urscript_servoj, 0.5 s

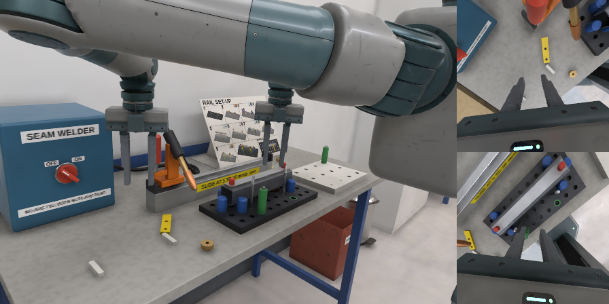R joints 92 17 -95 125 -91 85 -22, 424 -3 163, 0 0 -100, -77 -64 0, 34. L joints 107 60 -117 114 93 -76 14, 536 359 156, 0 0 -100, -62 -79 0, 42. Torso joints 775. Base. Camera -98 726 444, 67 -69 -28, -71 -71 6
servoj([1.6097, 0.3018, -1.6639, 2.1782, -1.5936, 1.4809, -0.3837]) # right
rq_move(186) # right
servoj([1.8735, 1.0405, -2.0381, 1.9903, 1.6283, -1.3247, 0.2410]) # left
rq_move(172) # left
set_torso([0.775])
set_base([0.000, 0.000, 0.0000])

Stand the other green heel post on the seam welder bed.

servoj([1.6285, 0.6708, -1.6919, 2.2679, -1.5935, 1.4771, -0.6644]) # right
servoj([1.8760, 1.0426, -2.0374, 1.9901, 1.6301, -1.3273, 0.2383]) # left
set_torso([0.773])
set_base([0.000, 0.000, 0.0004])
